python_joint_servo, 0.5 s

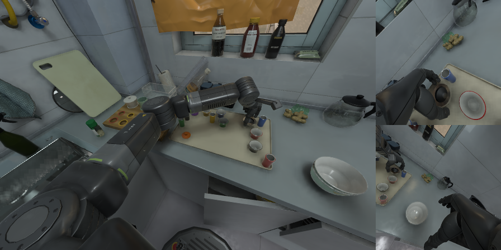R joints 114 63 -67 121 83 -98 56, 444 -257 1054, 0 0 -100, 100 0 0, 96, tips 15 -12 123, 21 106 124, 4 106 125, -13 107 122, -28 104 102. L joints 90 20 -78 73 56 -66 40, 669 50 843, 0 0 -100, -97 26 0, 69, tips 15 -5 124, 24 -89 125, 7 -89 125, -10 -40 66, -22 -39 59. Torso joints 186. Base. Head 32 37. Camera 147 44 1272, 58 42 -70, 52 -85 -8
right.servo_j([1.986, 1.102, -1.164, 2.116, 1.452, -1.708, 0.972])
right.gripper.move(0.096)
right.move_thumb(0.015, -0.012, 0.123)
right.move_index(0.021, 0.106, 0.124)
right.move_middle(0.004, 0.106, 0.125)
right.move_ring(-0.013, 0.107, 0.122)
right.move_little(-0.028, 0.104, 0.102)
left.servo_j([1.565, 0.347, -1.353, 1.270, 0.979, -1.160, 0.701])
left.gripper.move(0.069)
left.move_thumb(0.015, -0.005, 0.124)
left.move_index(0.024, -0.089, 0.125)
left.move_middle(0.007, -0.089, 0.125)
left.move_ring(-0.010, -0.040, 0.066)
left.move_little(-0.022, -0.039, 0.059)
torso.move(0.186)
base.move(0.000, 0.000, 0.000)
head.move(0.550, 0.644)

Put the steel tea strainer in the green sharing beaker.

left.servo_j([1.553, 0.346, -1.356, 1.266, 0.970, -1.148, 0.702])
left.gripper.move(0.056)
left.move_thumb(0.015, -0.013, 0.124)
left.move_index(0.024, -0.081, 0.125)
left.move_middle(0.007, -0.082, 0.125)
left.move_ring(-0.011, -0.040, 0.066)
left.move_little(-0.021, -0.039, 0.059)
